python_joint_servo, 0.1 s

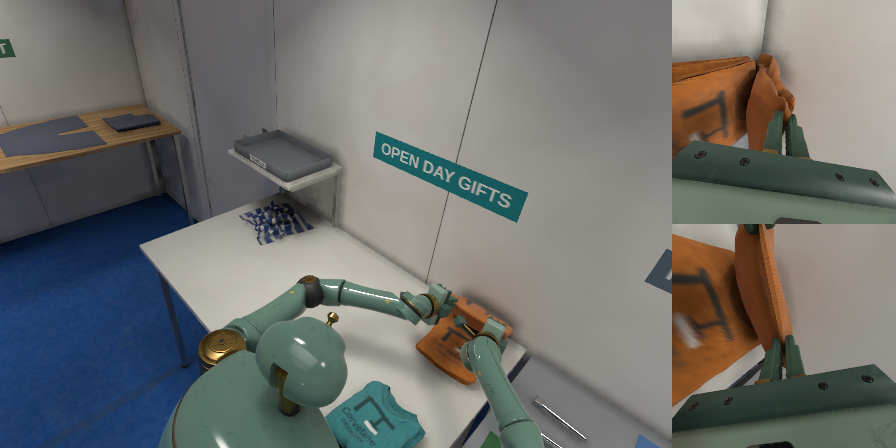R joints 115 23 -100 78 -155 47 -28, 808 -73 145, 88 25 -40, 40 4 91, 7. L joints 103 19 -80 81 44 -73 5, 793 62 153, 92 -8 -38, 39 6 92, 7. Torso joints 152. Base. Camera -56 -331 997, 55 62 -56, 77 -64 5
right.servo_j([2.000, 0.406, -1.743, 1.354, -2.710, 0.814, -0.482])
right.gripper.move(0.007)
left.servo_j([1.794, 0.326, -1.404, 1.406, 0.764, -1.280, 0.079])
left.gripper.move(0.007)
torso.move(0.152)
base.move(0.000, 0.000, 0.000)

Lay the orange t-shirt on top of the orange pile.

right.servo_j([2.003, 0.410, -1.749, 1.376, -2.723, 0.841, -0.475])
right.gripper.move(0.005)
left.servo_j([1.792, 0.331, -1.402, 1.420, 0.780, -1.296, 0.082])
